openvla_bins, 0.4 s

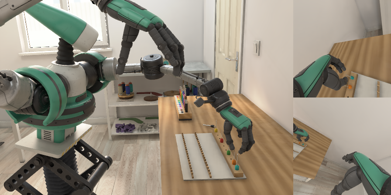R 3 -57 511, 5 96 28, 97 1 -24, 96, tips 15 -12 123, 21 106 124, 4 106 125, -13 107 122, -28 104 102. L 303 169 865, 9 96 25, -68 -13 72, 19, tips 15 -30 124, 24 -63 125, 6 -64 125, -10 -40 66, -21 -39 60. Base. Camera 522, -5 -96 -28

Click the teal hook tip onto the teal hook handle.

128 128 128 128 128 128 255 128 128 128 128 128 128 128 128 128 128 128 128 128 128 128 131 163 139 128 128 128 50 128 128 128 128 128 128 128 128 128 128 128 128 128 128 128 128 128 128
